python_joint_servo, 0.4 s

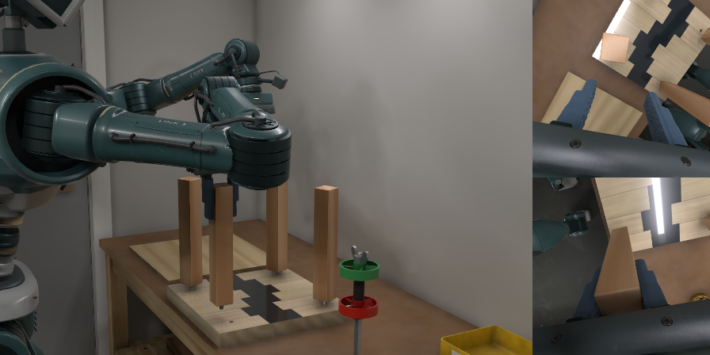R joints 82 46 -75 128 -89 100 -9, 344 -148 235, 0 1 -100, 100 1 0, 34. L joints 82 24 -61 83 -95 102 -14, 522 80 302, 3 -24 -97, -94 -34 5, 58. Torso joints 439. Base. Camera -153 -1319 549, 44 88 -20, 89 -45 0
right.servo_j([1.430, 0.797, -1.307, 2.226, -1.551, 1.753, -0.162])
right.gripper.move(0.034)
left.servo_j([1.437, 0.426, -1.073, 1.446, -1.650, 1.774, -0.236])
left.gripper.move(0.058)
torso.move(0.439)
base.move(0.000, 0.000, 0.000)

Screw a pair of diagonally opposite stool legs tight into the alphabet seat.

right.servo_j([1.416, 0.864, -1.305, 2.303, -1.537, 1.755, -0.150])
right.gripper.move(0.000)
left.servo_j([1.597, 0.193, -1.303, 1.136, -1.652, 1.807, -0.226])
